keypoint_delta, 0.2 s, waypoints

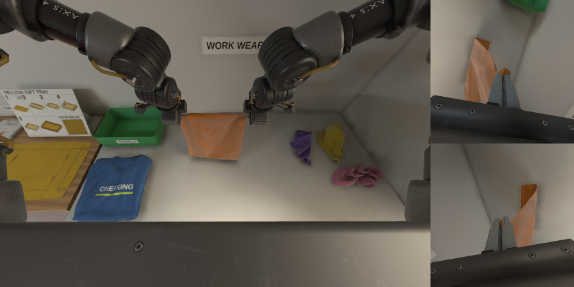R 135 392 396, 0 88 48, 0 48 -88, 3. L -136 393 395, 0 88 48, 0 -48 88, 4. Base. Head 0 56. Camera 787, 0 83 56, 100 0 0

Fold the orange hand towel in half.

R500514490501505493501507484 L500514490499505493499506484 B500500500
